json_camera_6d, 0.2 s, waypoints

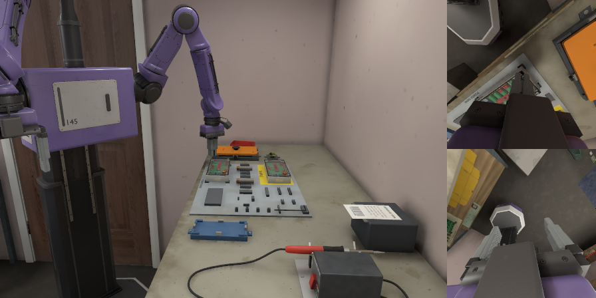R -416 45 624, 0 96 27, -70 20 -69, 94. L -47 16 1325, 0 96 27, 79 -16 59, 5. Base. Camera 439, -1 -96 -27
{"right": {"position": [-0.416, 0.045, 0.624], "rotation": [0.717, 0.185, -0.672, -0.697, 0.197, -0.689], "gripper": 0.094}, "left": {"position": [-0.047, 0.016, 1.325], "rotation": [-0.608, -0.216, 0.764, 0.794, -0.160, 0.586], "gripper": 0.005}, "base": [0.000, 0.000, 0.000]}

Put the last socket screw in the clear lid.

{"right": {"position": [-0.417, 0.045, 0.624], "rotation": [0.717, 0.185, -0.672, -0.697, 0.198, -0.689], "gripper": 0.094}, "left": {"position": [-0.047, 0.020, 1.327], "rotation": [-0.606, -0.216, 0.766, 0.795, -0.162, 0.584], "gripper": 0.000}, "base": [0.000, 0.000, 0.000]}
